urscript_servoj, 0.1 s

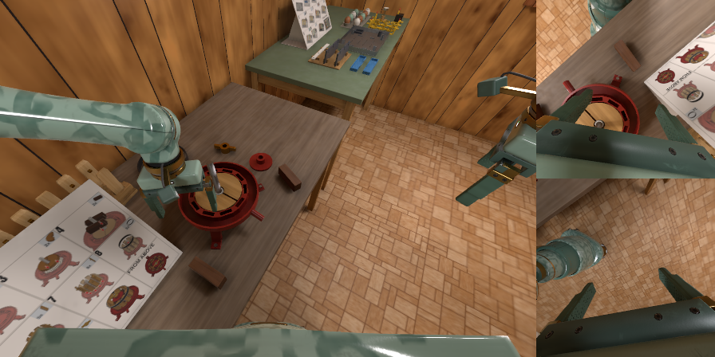R joints 104 80 -89 122 -124 119 138, 365 -371 323, 1 1 -100, 70 -71 0, 110. L joints 106 44 -119 118 120 -81 100, 367 190 194, -16 -4 -99, -15 99 -1, 110. Torso joints 381. Base. Camera 126 1 630, 61 1 -80, 1 -100 0
servoj([1.8077, 1.3991, -1.5588, 2.1352, -2.1652, 2.0691, 2.4029]) # right
rq_move(0) # right
servoj([1.8435, 0.7716, -2.0789, 2.0526, 2.0966, -1.4135, 1.7421]) # left
rq_move(0) # left
set_torso([0.381])
set_base([0.000, 0.000, 0.0000])

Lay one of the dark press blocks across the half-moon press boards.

servoj([1.7259, 0.7190, -2.1024, 2.1201, 1.9073, -1.3815, 1.6578]) # left
set_base([0.000, 0.000, -0.0003])
